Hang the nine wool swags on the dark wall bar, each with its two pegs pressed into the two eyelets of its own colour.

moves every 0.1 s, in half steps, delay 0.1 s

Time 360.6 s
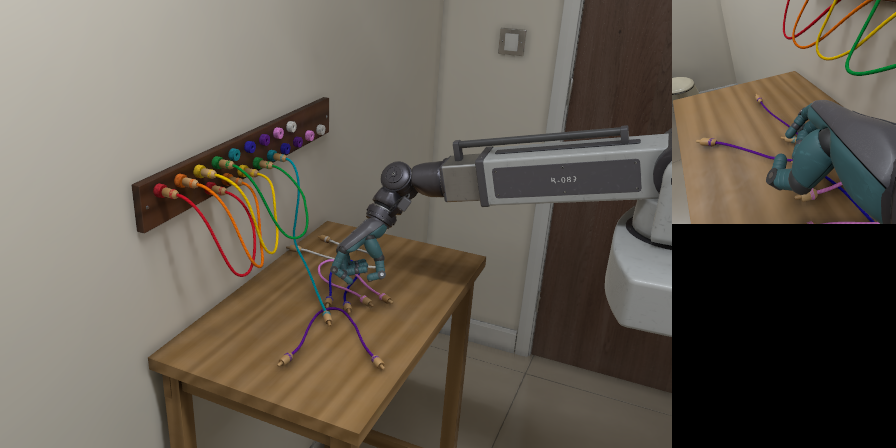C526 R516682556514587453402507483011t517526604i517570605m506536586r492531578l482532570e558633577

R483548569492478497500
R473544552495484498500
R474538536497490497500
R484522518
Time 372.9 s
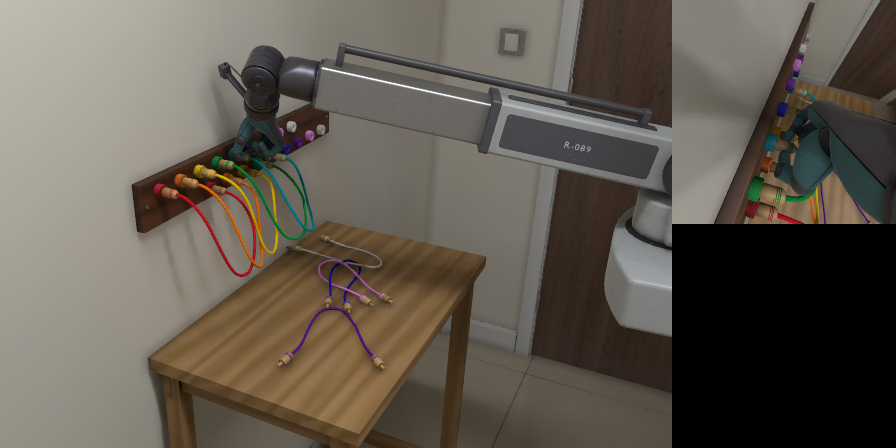C526 R457623577447585496548534581000t513535605i519561603m507532570r492529564l483531556e499577552

R593504478503464497500t502491499i499508502m500501508r500501507l500500505
R600522484503454497500t503492500m500502509r500501505l500499508
R596536490502450499500t503496500m499502509l499501507
R590548495504448498500t503499500i499502501m499503508r499501507l500501505
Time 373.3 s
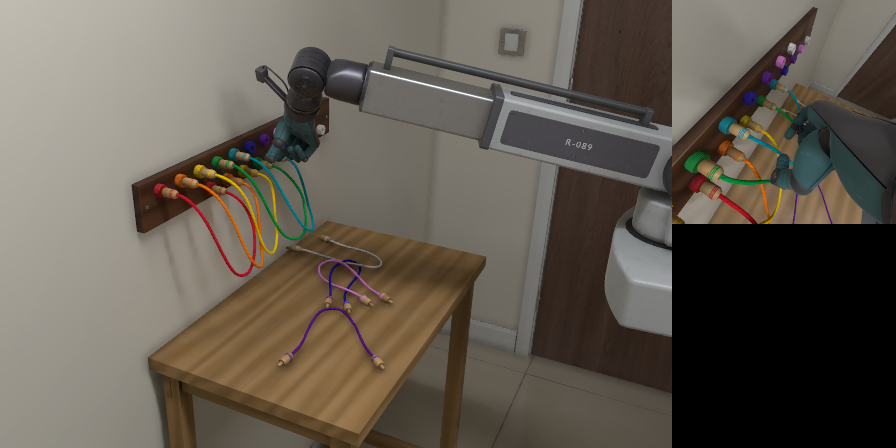C526 R476625572451585484525532591009t515527604i518568605m507534578r492529570l483530561e525582551

R583556500504446498500m499502507r499501507
R577560505504446498500m500501503r499501506l501500505
R569564508504444500500m500501503r500501503l500501506
R564568511504444500500
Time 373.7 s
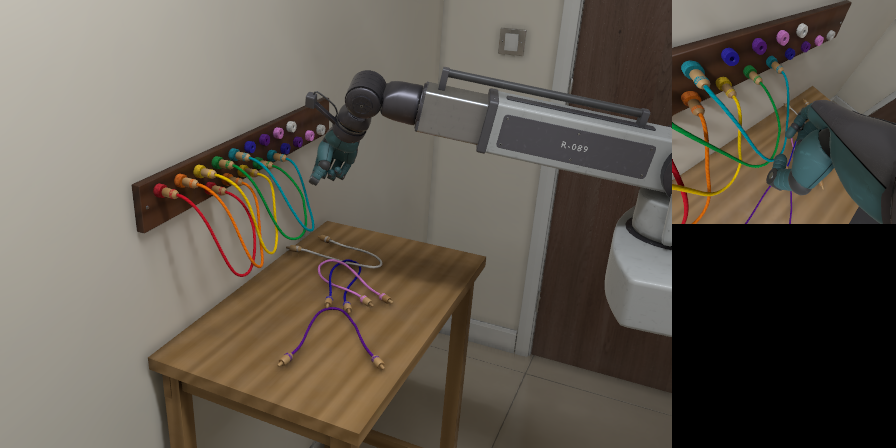C526 R492635571459586471493529595011t517526604i518570605m506536585r491530576l483531566e542590555

R560570512504444500500l500501502
R557572514503442501500l500501502
R553574516503442501500
R548576520502442499500
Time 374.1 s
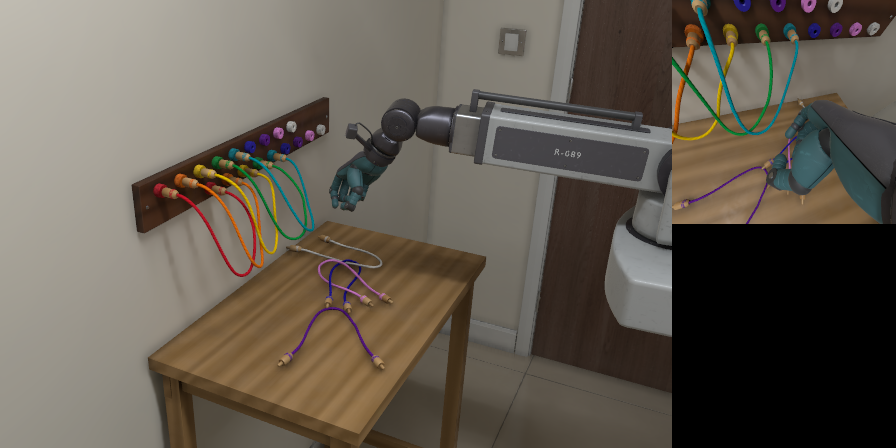C526 R505650573472587459455526585012t517526604i518570605m506536586r491531578l482532570e558603563

R545580522502442499500
R541584523502444504500
R535588524503446507500
R526592528503448507500
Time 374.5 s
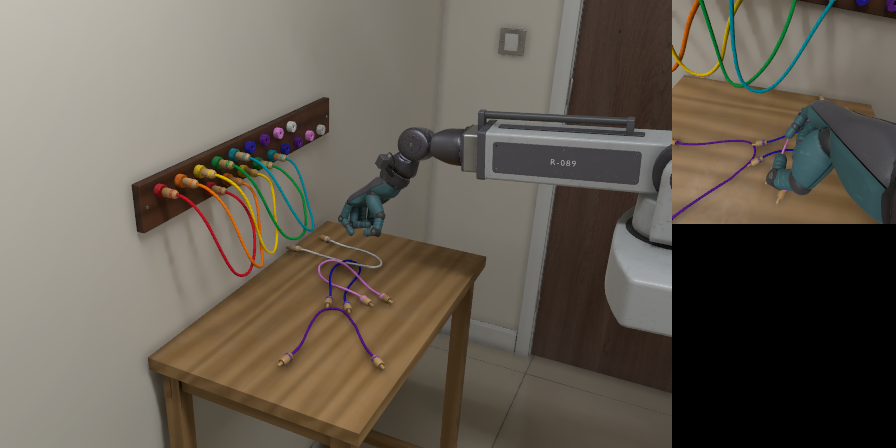C526 R515667576490587452424524560012t517526604i518570605m506536586r491531578l482532570e567616575

R517594532504452505500
R501588537503456503500
R484578538501464502500
R472558535501474502500
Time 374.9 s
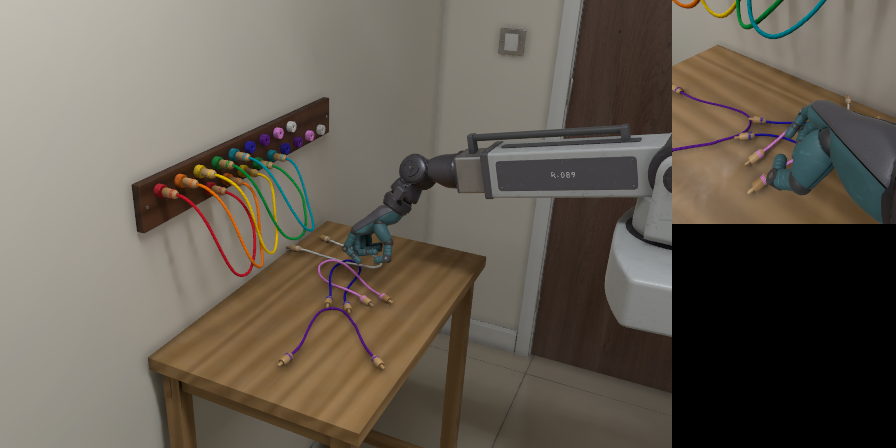C526 R519688584504588453406519528012t517526604i518570605m506536586r491531578l482532570e564636591

R467540528501482502500
R477520517
R490508507
hold
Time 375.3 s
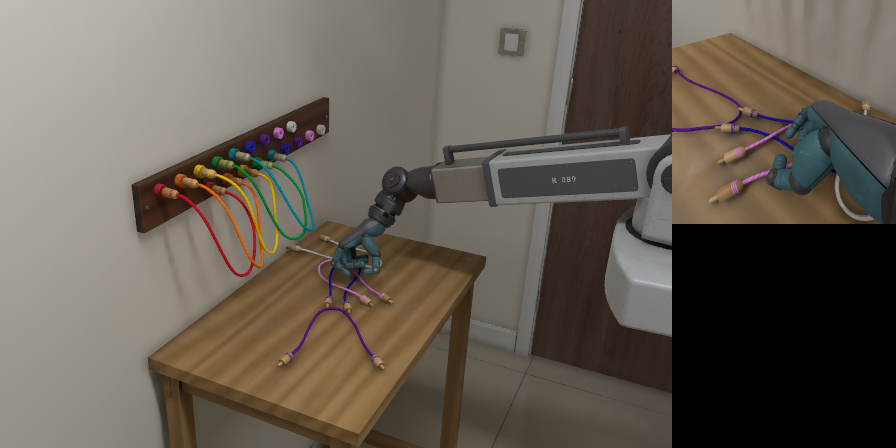C526 R514696588508588454403518517012t517526604i518570605m506536586r491531578l482532570e558641597

hold
R504498480499498503500t500502500i500498500
R508496459498496505500i500497499l501500500
R511494436497494508500t500507498i501493497m500499497r500499496l501500498
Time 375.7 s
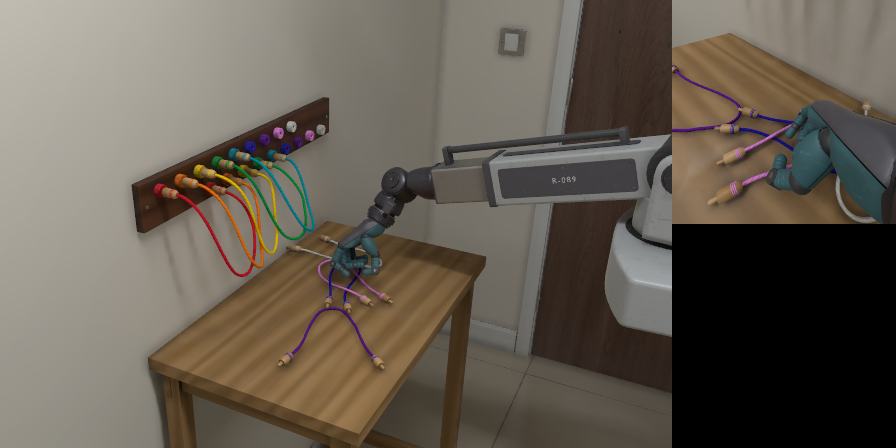C526 R514696587508588454403517517011t517527604i518569606m506536586r491531578l482532570e558642596

R508494420494492511500t500501499i500498499m500500501r500500499l500500501
R492498409492490512500t500499501i500501501m500500501
R472502414492490512500t500497501r500500501
R446506458494494507500
